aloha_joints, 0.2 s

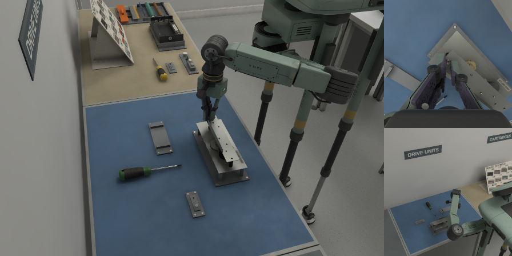R joints -100 102 70 133 67 96 -79, 505 164 103, 0 0 -100, -67 74 0, 8. Torso joints 591. Base. Camera 831 999 814, -23 -72 -66, -96 28 2
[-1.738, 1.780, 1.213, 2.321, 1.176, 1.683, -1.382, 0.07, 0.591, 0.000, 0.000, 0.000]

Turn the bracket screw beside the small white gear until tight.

[-1.713, 1.748, 1.202, 2.321, 1.190, 1.712, -0.902, 0.00, 0.590, 0.000, 0.000, 0.000]
